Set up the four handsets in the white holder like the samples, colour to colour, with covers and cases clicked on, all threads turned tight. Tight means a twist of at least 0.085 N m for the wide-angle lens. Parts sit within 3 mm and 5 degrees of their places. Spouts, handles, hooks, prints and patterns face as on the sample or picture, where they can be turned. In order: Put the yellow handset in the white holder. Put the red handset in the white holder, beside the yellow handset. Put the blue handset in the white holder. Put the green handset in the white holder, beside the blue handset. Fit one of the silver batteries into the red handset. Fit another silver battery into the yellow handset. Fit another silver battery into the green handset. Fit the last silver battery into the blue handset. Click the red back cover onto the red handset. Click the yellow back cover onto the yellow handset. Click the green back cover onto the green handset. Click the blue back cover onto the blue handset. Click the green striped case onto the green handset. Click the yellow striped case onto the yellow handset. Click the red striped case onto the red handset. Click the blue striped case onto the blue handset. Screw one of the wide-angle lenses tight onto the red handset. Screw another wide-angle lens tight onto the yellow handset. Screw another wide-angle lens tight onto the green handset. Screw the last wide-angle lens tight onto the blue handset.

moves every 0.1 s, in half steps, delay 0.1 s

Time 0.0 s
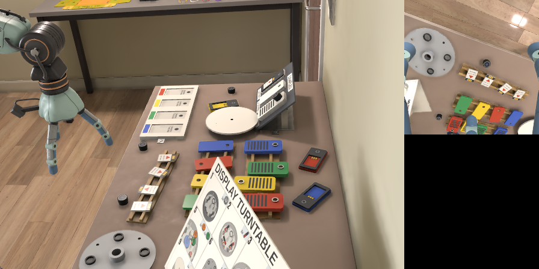C532 R413645480500600500529500596142t500418647i571541647m429541647e329560484

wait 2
R500502500
Re504490499
Re506482499
Re506478499
Re508476501
Re510472501
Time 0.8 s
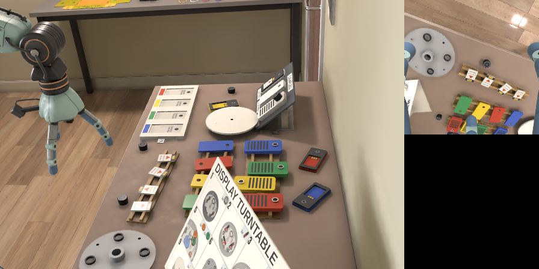C532 R413645480500600500529500596142t500418647i571541647m429541647e330556484

R500502500e512470500
Re512468500
Re514466500
Re516464500
Re518464499
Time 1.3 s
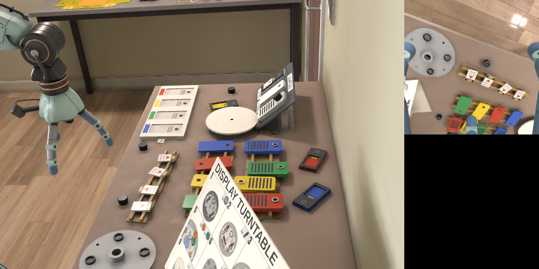C532 R413645480500600500529500596142t500418647i571541647m429541647e333548484

Re518464499
Re520462499
Re522462499
Re524462498
Re524464498
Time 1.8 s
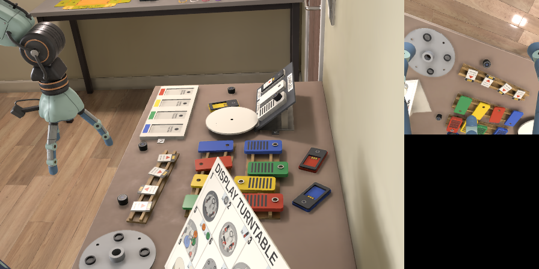C532 R413645480500600500529500596142t500418647i571541647m429541647e339538483

Re522466499
R500500500e520472499
Re514478500
R500498500e510484501
Re506490499
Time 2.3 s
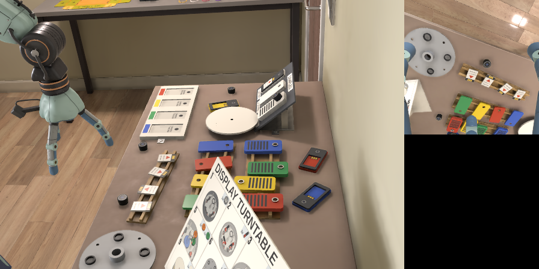C532 R413645480500600500529500596142t500418647i571541647m429541647e344529483

hold
hold
hold
hold
hold
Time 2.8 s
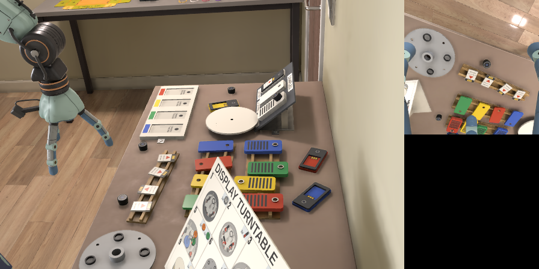C532 R413645480500600500529500596142t500418647i571541647m429541647e345528483

hold
B501501500
B503504501
B506507502
B510511503
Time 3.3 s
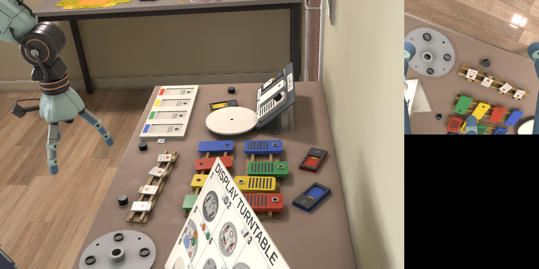C532 R413645480500600500529500596142t500418647i571541647m429541647e346528484

B513515504
B515518506
B518521507
B521525507
B523527507
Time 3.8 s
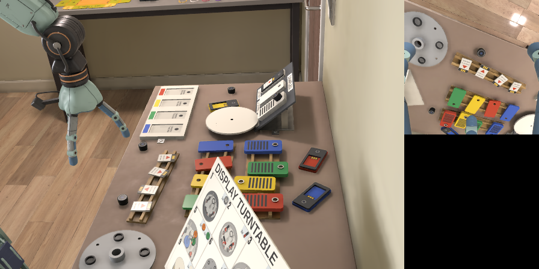C532 R423645488500600500527500596142t500418647i571541647m429541647e356528490

B525530508
B526532510
B528534510
B530536510
B531537511
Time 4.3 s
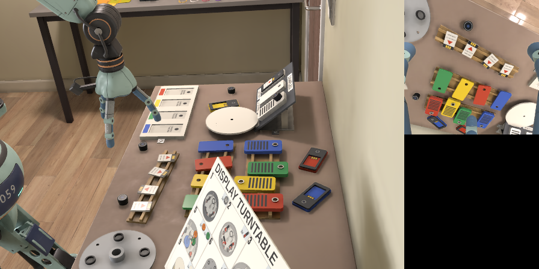C532 R441645504500600500524500597142t500418647i571541647m429541647e373528504

B531537511
B532538511
B532538511
B532539511
B532538511
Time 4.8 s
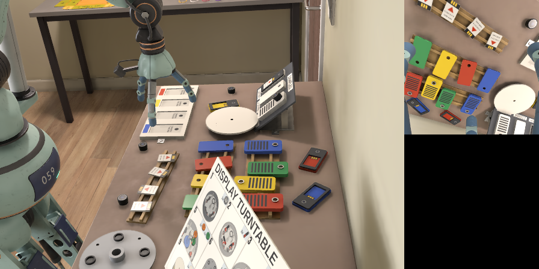C532 R463645525500600500520500598142t500418647i571541647m429541647e396528522

B531537511
B530535510
B528533510
B527532509
B525530509
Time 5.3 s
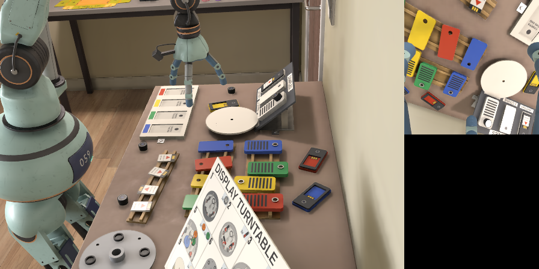C532 R483645546500600500516500599142t500418647i571541647m429541647e416528540

B523527508
B520524507
B518522506
B515518505
B513515504
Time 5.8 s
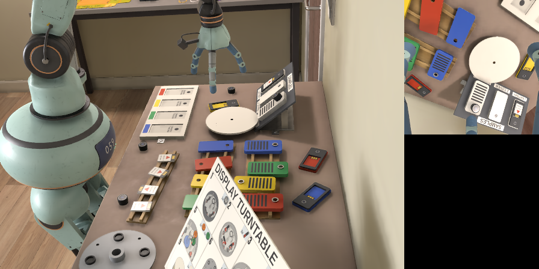C532 R498645561500600500513500599142t500418647i571541647m429541647e430528553

B510511503
B506508502
B503504502
hold
hold
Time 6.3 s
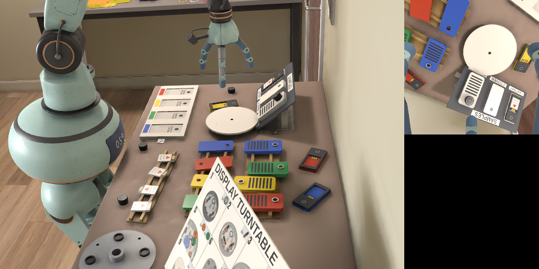C532 R503645568500600500512500599142t500418647i571541647m429541647e436528559

hold
R500500500
hold
hold
hold
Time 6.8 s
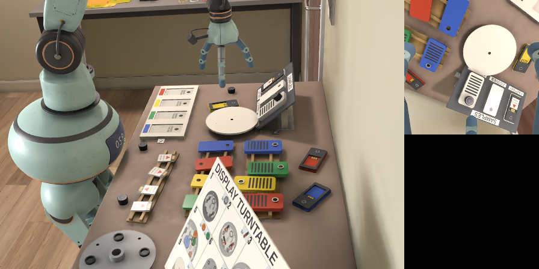C532 R503645568500600500512500599142t500418647i571541647m429541647e435528559

R499500518500498500500t500511500i491495500m509495500
R499500538500496500500t500509503i488493504m512493504
R498500560500492500500t500502499i498499499m502499499
R498500578500490500500t500500499i499499499m501499499
R497500590500490500500i501500498m499500498
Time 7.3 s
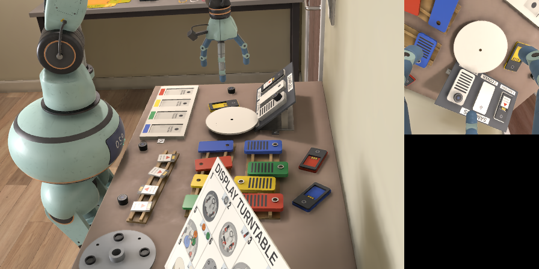C532 R502645575500600499509500600129t500426648i562536649m438536649e436528561

R495502594502488500500t500503499i498499499m502499499
R497502596502488500500t500509502i489494502m511494502
R497508594502488500500t500522502i472484501m528484501
R497530586502488500500t500499499i502501499m498501499
R498554574502488500500t500492498
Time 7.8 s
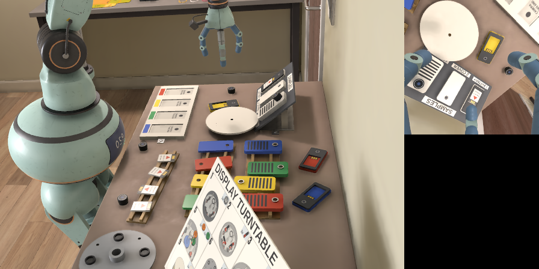C532 R501647603500600500496500600094t500441649i546526649m454526649e439531571

R498564562500488500500
R498562554500490500500
R499550542502492500500
R497536530i501501500m499501500
R500518514502498500500
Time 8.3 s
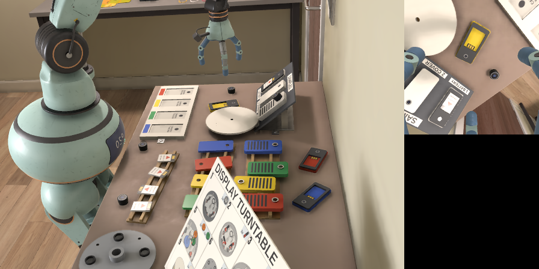C532 R500662618500600500487500599125t500429647i561535646m439535646e448540582

R500504504
hold
hold
R494500514t500501500i499499500m501499500
R487508528
R489538524500498500500
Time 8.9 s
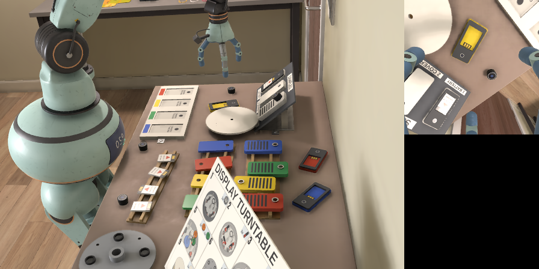C532 R500663620500600500487500599126t500429647i562536647m438536647e449541584

R496570512
R498584506500498500500
R496580506
R496564504500498498500
R498544502
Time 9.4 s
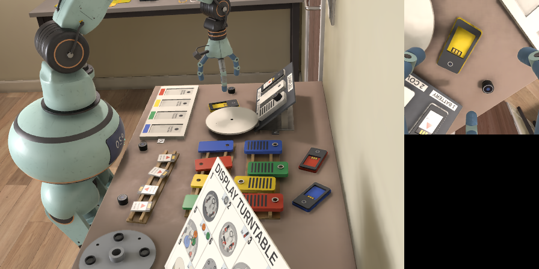C532 R498680624500600500485500599124t500430647i561535647m439535647e456550591

R500524500
hold
R500500500
hold
R500502500
R500514500
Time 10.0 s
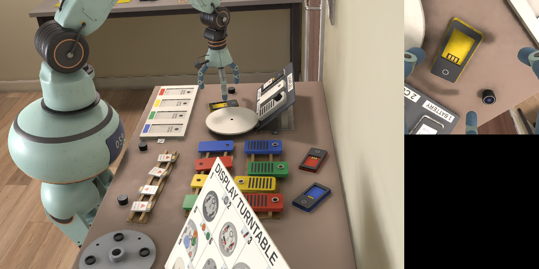C532 R498687625500600500484500599124t500430647i561535647m439535647e458554593

R500528500
R500536502
R498538500
R498534500
R500528500
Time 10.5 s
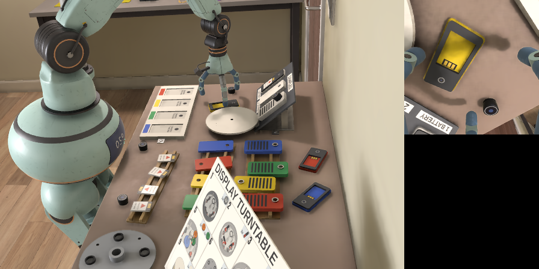C532 R498694625500600500484500599124t500430647i561535647m439535647e461558595

R500514500
R500504500
R500500500
Rt500505500i495497500m505497500
Rt500511500i489494500m511494500
Rt500511500i489494500m511494500
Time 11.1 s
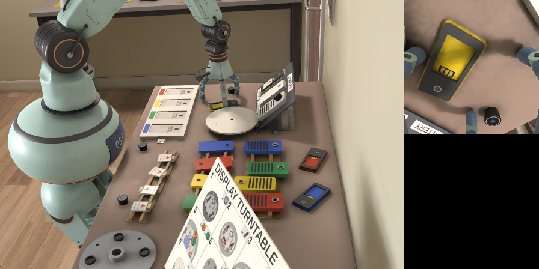C532 R498698625500600500484500599124t500430647i561535647m439535647e462561596

Rt500508500i489494500m511494500
Rt500505500i489494500m511494500
Rt500504500i489494500m511494500
Rt500506500i490494500m510494500
Rt500508500i490494500m510494500
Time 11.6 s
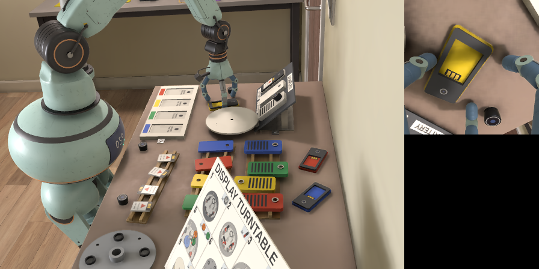C532 R498698625500600500484500599086t500444647i542524647m458524647e462561596

Rt500509500i490494500m510494500
Rt500511500i490494500m510494500
Rt500512500i491495500m509495500
Rt500501500i496497500m504497500
Rt500501499i499498499m501499499
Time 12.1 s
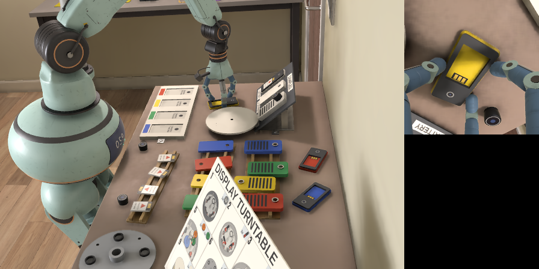C532 R498697625500600500484500599057t500456647i528517647m472517647e462561596

Rt500505499i495496498m505496498
Rt500508499i493495498m507495498
Rm506496498
Ri495495498
Rt500508498i497495498m503495498
Rt500508499
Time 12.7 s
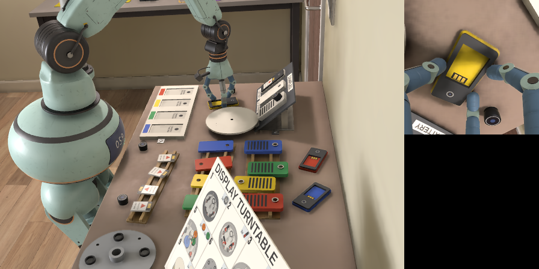C532 R498697625500600500484500599051t500456646i524516646m477516645e462561596

R500498500
R500480500
R496460502500502500500
R478442503500506500500i498494499m501495499
R456432505500510502500
R436434508500514502500
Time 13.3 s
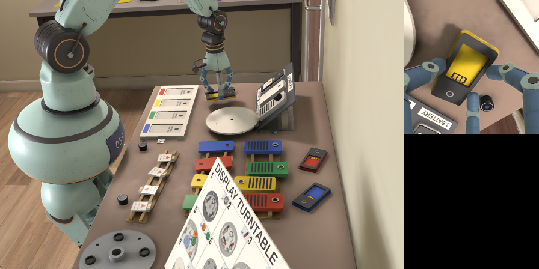C532 R494688625500600500487500599051t500456647i523516646m477516645e458555594

R418446511500516500500
R406468513500518500500
R400494513500518502500
R406522511500518502500i500494499m500494500
R416538509500518502500
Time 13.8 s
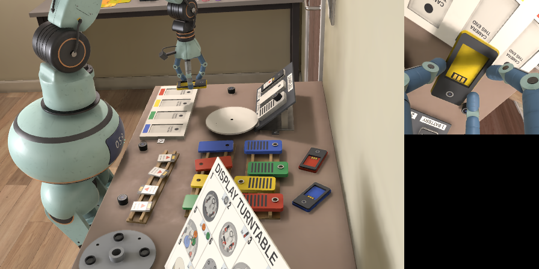C532 R470679628501600500504500600051t500456647i523516646m477516645e444542593

R436538508500514502500
R456530505500508500500
R478516503500504500500
hold
R500500500
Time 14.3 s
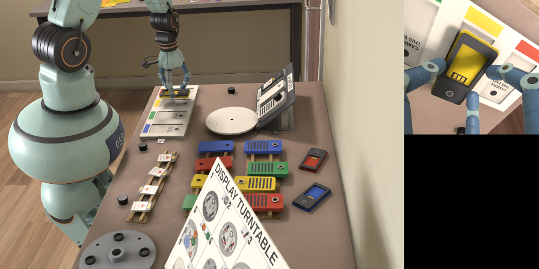C532 R457687630501600500513500599051t500456647i524516646m477515646e441544601

hold
R500502500
R498512500
R498524498498498498500
R498528498498496498500
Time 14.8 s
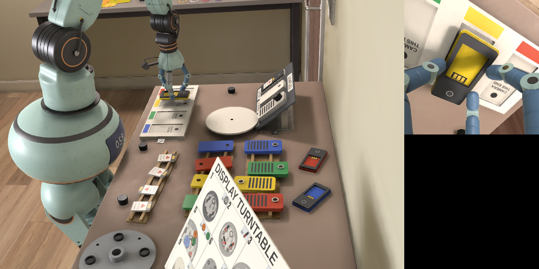C532 R457689629500600500513500599051t500456647i524516646m477515646e441545601

R496528498
R498522498
R500516500500500498500
hold
hold
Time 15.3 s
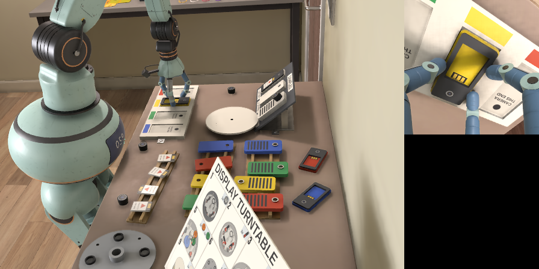C532 R457695629502600499511500599051t500456647i524516646m477515646e444549605

hold
Rt500504500i500497500m499497500
Rt500501500i499500500m501500500
Rt500498500i502501500m498501500
Rt500496500i504502500m496502500
Rt500489499i515508500m485508500
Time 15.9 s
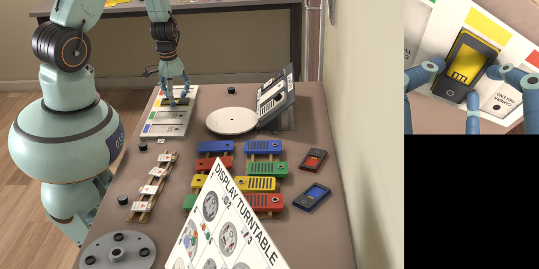C532 R457695629502600499511500599053t500454647i524516646m476516646e444549605

Rt500491500i517508501m482509501
Rt500498500m486507500
Rt500504500i508503500
R500496500i505502500
R500488500i504502500
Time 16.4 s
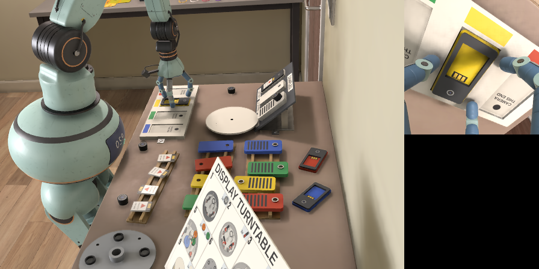C532 R457694629502600499511500599083t500449647i542524647m458525647e444549605

R500478500i501501500m499500500
R500472500
R500476500i499499500
R500488500
hold
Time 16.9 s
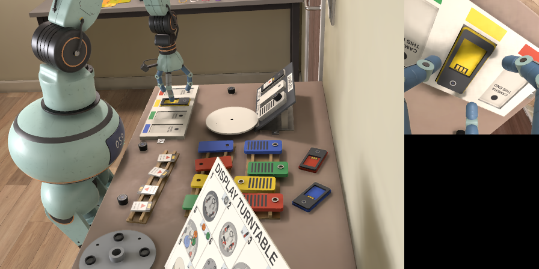C532 R457689629502600500511500599084t500450647i543525647m457525646e441545602

R500500500
hold
R506494492500498500500t500498500i502501500m498501500
R519486479500492500500
R535474461500486502500t500499500
R550462444500480502500
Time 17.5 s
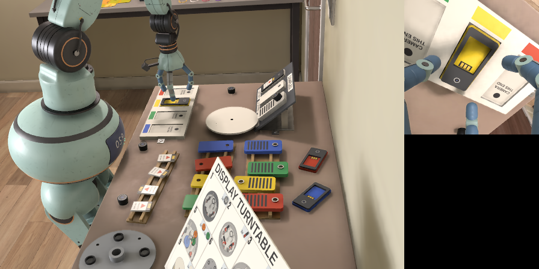C532 R458687627502600499508500600086t500449647i544525647m456526646e442544600

R560458432500476500500
R566460428500476500500
R568468426498474500500
R570476422498474500500
R571486420498474500500
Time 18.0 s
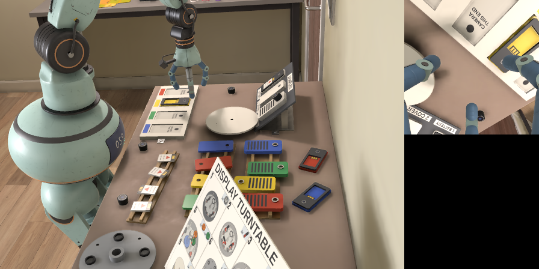C532 R475677609501600500487500599087t500448647i545526647m456526646e444537583

R573496420498474500500
R575500420498474500500
R575500420500474498500
R573500420500474498500
R571500420498474500500
